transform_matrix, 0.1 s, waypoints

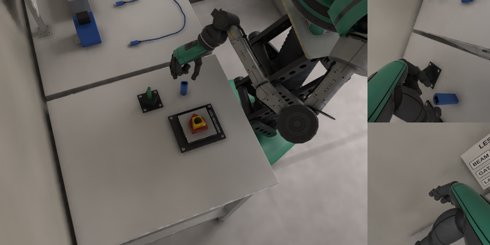R 511 -105 452, 23 95 -20, 97 -24 -1, 96, tips 15 -12 123, 21 106 124, 4 106 125, -13 107 122, -28 104 102. L 441 101 84, 8 35 -93, -97 22 0, 26, tips 15 -18 124, 15 -75 125, 6 -43 74, -10 -40 66, -21 -39 60. Base. Camera 582 641 929, -12 -41 -91, -98 19 4
right matrix: 0.060 0.971 0.232 0.511 0.193 -0.239 0.952 -0.105 0.979 -0.012 -0.201 0.452; gripper: 0.096; thumb: 0.015 -0.012 0.123; index: 0.021 0.106 0.124; middle: 0.004 0.106 0.125; ring: -0.013 0.107 0.122; little: -0.028 0.104 0.102
left matrix: -0.207 -0.975 0.082 0.441 -0.910 0.222 0.349 0.101 -0.358 -0.002 -0.934 0.084; gripper: 0.026; thumb: 0.015 -0.018 0.124; index: 0.015 -0.075 0.125; middle: 0.006 -0.043 0.074; ring: -0.010 -0.040 0.066; little: -0.021 -0.039 0.060
base: 0.000 0.000 0.000

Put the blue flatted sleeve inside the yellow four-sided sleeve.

right matrix: 0.058 0.973 0.225 0.510 0.193 -0.232 0.953 -0.104 0.979 -0.011 -0.202 0.452
left matrix: -0.200 -0.977 0.076 0.443 -0.911 0.214 0.353 0.109 -0.361 0.001 -0.932 0.065; gripper: 0.020; thumb: 0.015 -0.022 0.124; index: 0.015 -0.071 0.125; middle: 0.006 -0.044 0.073; ring: -0.010 -0.040 0.065
